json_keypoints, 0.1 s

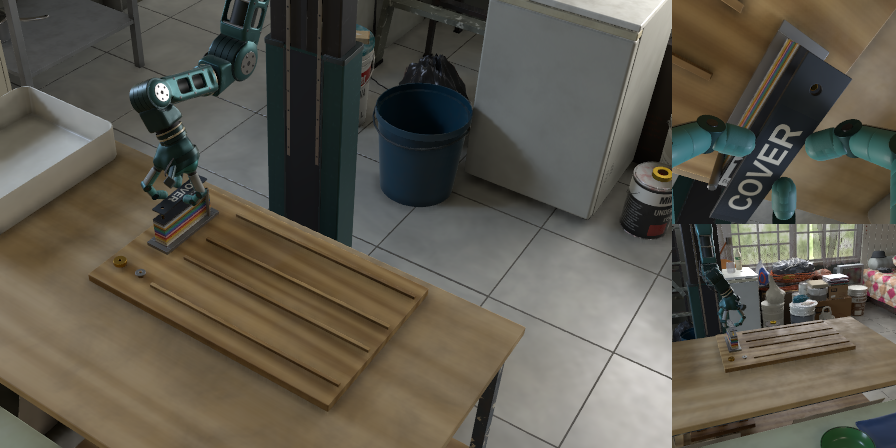R 487 0 115, -2 -15 -99, -5 -99 15, 39, tips 0 -31 136, 22 13 135, -22 13 136. Base. Camera 1698 1014 1326, -69 -35 -64, -48 88 3
{"arm": {"points": [488.8, 17.2, 233.6, 487.9, 28.9, 110.6, 485.1, -29.2, 119.2], "thumb": [0.0, -31.5, 136.3], "index": [22.4, 12.9, 135.5], "middle": [-22.4, 12.9, 135.6]}, "base": [0.0, 0.0, 0.000]}

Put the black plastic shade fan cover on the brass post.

{"arm": {"points": [488.3, 16.4, 229.8, 487.5, 20.5, 107.8, 485.4, -23.1, 114.4], "thumb": [0.0, -28.4, 135.5], "index": [20.2, 12.2, 134.2], "middle": [-20.4, 11.8, 134.2]}}
